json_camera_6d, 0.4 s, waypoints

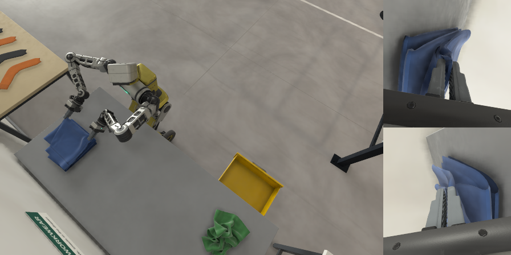R -906 -74 1455, -60 80 0, 17 13 98, 4. L -704 77 1399, -60 80 0, -18 -13 -98, 8. Base. Camera 2217, 6 -42 -91
{"right": {"position": [-0.906, -0.074, 1.455], "rotation": [-0.780, -0.587, 0.217, 0.173, 0.131, 0.976], "gripper": 0.004}, "left": {"position": [-0.704, 0.077, 1.399], "rotation": [0.784, 0.583, -0.216, -0.175, -0.126, -0.976], "gripper": 0.008}, "base": [0.000, 0.000, 0.000]}

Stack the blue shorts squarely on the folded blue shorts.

{"right": {"position": [-0.907, -0.069, 1.469], "rotation": [-0.779, -0.588, 0.217, 0.165, 0.141, 0.976], "gripper": 0.001}, "left": {"position": [-0.705, 0.080, 1.412], "rotation": [0.784, 0.580, -0.221, -0.176, -0.134, -0.975], "gripper": 0.006}, "base": [0.000, 0.000, 0.000]}
